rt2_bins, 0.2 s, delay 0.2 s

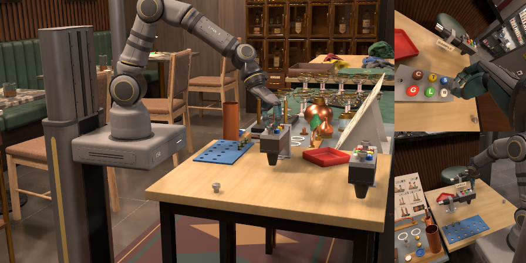R 516 17 140, -2 0 -100, 85 -53 -2, 15, tips 13 26 105, 20 53 106, 6 53 105. Base. Camera 857 -1341 488, -38 89 -25, 92 38 -3

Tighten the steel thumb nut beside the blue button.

0 128 128 128 128 128 44 255 128 128 128 128 128 128 128 128 128 128 128 128
